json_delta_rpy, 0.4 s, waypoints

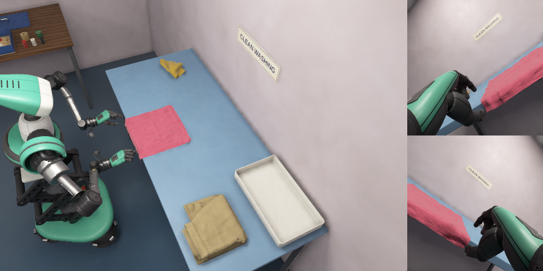R 459 -157 828, 79 0 -61, 61 0 79, 29, tips 15 17 124, 15 77 125, 6 44 74, -10 40 66, -21 40 60. L 458 161 826, 79 0 -61, -61 0 -79, 29, tips 15 -17 124, 15 -77 125, 6 -44 74, -10 -40 66, -21 -39 59. Base. Camera 356 -1274 2320, 28 57 -77, 91 -42 2

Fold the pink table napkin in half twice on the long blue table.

{"right": {"position": {"x": -8.1, "y": -0.1, "z": -33.9}, "rotation": {"roll": 0.0, "pitch": -12.7, "yaw": 0.1}, "thumb": {"thumb_x": 0.1, "thumb_y": -0.3, "thumb_z": 0.0}, "index": {"index_x": -0.7, "index_y": 0.0, "index_z": 0.1}, "middle": {"middle_x": 0.0, "middle_y": 0.0, "middle_z": 0.1}, "ring": {"ring_x": -0.4, "ring_y": 0.1, "ring_z": 0.0}, "little": {"little_x": 0.3, "little_y": 0.0, "little_z": 0.2}}, "left": {"position": {"x": -8.4, "y": 0.7, "z": -33.2}, "rotation": {"roll": 0.2, "pitch": -12.4, "yaw": -0.1}, "thumb": {"thumb_x": 0.3, "thumb_y": -0.1, "thumb_z": -0.1}, "index": {"index_x": 0.1, "index_y": -0.3, "index_z": 0.0}, "middle": {"middle_x": 0.0, "middle_y": 0.7, "middle_z": -0.1}, "ring": {"ring_x": 0.0, "ring_y": -0.1, "ring_z": 0.4}, "little": {"little_x": 0.6, "little_y": 0.2, "little_z": -0.3}}, "base": {"forward": 0.1, "left": 0.0, "turn_left": 0.0}}
